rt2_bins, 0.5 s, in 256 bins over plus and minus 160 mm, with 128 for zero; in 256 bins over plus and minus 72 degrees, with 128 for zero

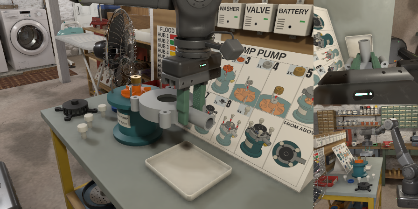R 480 -390 177, 0 -1 -100, -100 0 0, 29. Base. Camera 156 -691 396, 57 72 -41, 78 -62 -1

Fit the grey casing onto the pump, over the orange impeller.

0 152 231 160 128 128 128 255 128 128 128
